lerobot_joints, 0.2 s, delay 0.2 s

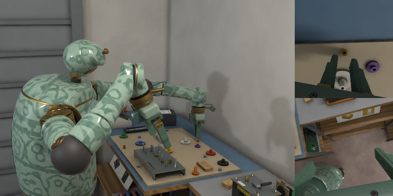R joints 112 75 -61 131 146 -122 81, 399 -293 316, 39 14 -91, 34 -94 0, 110. L joints 99 39 -106 38 131 -94 32, 631 450 57, 0 0 -100, 9 -100 0, 23. Torso joints 269. Base. Camera 361 -1271 680, 0 97 -24, 100 0 0
{"right_j1.pos": 111.8, "right_j2.pos": 74.8, "right_j3.pos": -61.0, "right_j4.pos": 130.7, "right_j5.pos": 146.1, "right_j6.pos": -122.3, "right_j7.pos": 81.3, "right_grip.pos": 100, "left_j1.pos": 99.3, "left_j2.pos": 38.6, "left_j3.pos": -105.8, "left_j4.pos": 38.2, "left_j5.pos": 131.0, "left_j6.pos": -94.3, "left_j7.pos": 32.2, "left_grip.pos": 21, "t1.pos": 268.9, "forward.pos": 0.0, "left.pos": 0.0, "turn_left.pos": 0.0}

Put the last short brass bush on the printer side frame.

{"right_j1.pos": 111.9, "right_j2.pos": 74.8, "right_j3.pos": -61.0, "right_j4.pos": 130.8, "right_j5.pos": 146.2, "right_j6.pos": -122.4, "right_j7.pos": 81.4, "right_grip.pos": 100, "left_j1.pos": 94.5, "left_j2.pos": 34.0, "left_j3.pos": -104.0, "left_j4.pos": 28.8, "left_j5.pos": 130.5, "left_j6.pos": -92.0, "left_j7.pos": 26.6, "left_grip.pos": 21, "t1.pos": 268.9, "forward.pos": -0.1, "left.pos": 0.2, "turn_left.pos": 0.0}
